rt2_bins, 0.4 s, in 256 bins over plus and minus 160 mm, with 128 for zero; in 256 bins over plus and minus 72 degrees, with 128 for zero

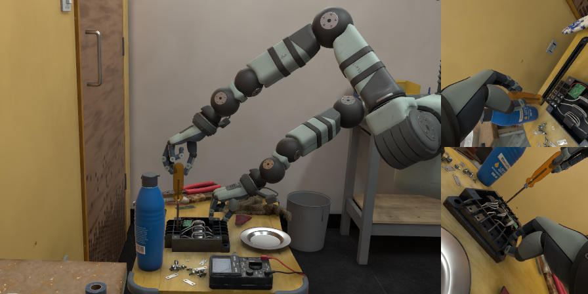R 523 265 31, 22 22 -95, 64 70 31, 7, tips 13 25 104, 13 51 106, 6 38 53, -9 36 46. L 548 384 195, -6 17 -98, -83 -55 -4, 16, tips 12 -25 104, 20 -51 105, 5 -56 105, -9 -36 47. Camera -260 1230 566, 61 -75 -26, -77 -63 3

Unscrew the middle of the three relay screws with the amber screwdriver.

0 128 128 128 128 128 128 255 128 128 128 128 128 128 128 128 128 128 128 128 130 129 128 128 128 182 250 128 128 128 128 128 128 128 128 128 128 128 128
